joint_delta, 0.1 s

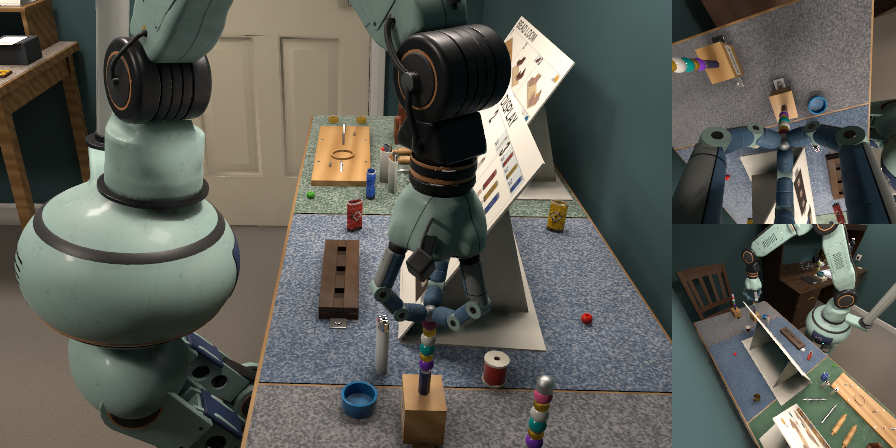R joints 69 28 98 11 52 172, 168 -478 152, 0 0 -100, -38 92 0, 10, tips 0 -13 131, 12 5 132, -10 7 131. Torso joints 248. Base. Camera -106 -951 548, 30 83 -47, 94 -34 0

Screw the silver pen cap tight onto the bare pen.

R500500501500499460504t500497500i503502500m497502500 B500500500
